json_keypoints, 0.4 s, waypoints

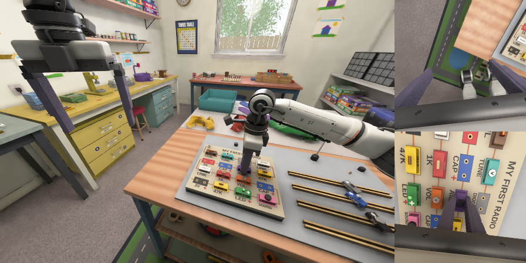R 462 -272 48, 0 0 -100, 85 -53 0, 19. L 487 147 277, 0 0 -100, 0 -100 0, 128. Base. Camera 158 -20 430, 83 -19 -53, -22 -97 0
{"right": {"points": [461.5, -272.4, 168.3, 445.3, -261.7, 48.3, 478.4, -282.4, 48.3]}, "left": {"points": [486.7, 146.6, 397.0, 486.9, 72.6, 277.1, 486.8, 220.6, 277.0]}, "base": [0.0, 0.0, 0.000]}

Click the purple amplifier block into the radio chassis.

{"right": {"points": [461.4, -272.1, 170.3, 438.8, -257.8, 50.2, 484.8, -286.3, 50.4]}, "left": {"points": [486.4, 146.7, 396.9, 486.6, 72.7, 276.9, 486.5, 220.7, 276.9]}, "base": [-0.1, 0.0, 0.000]}
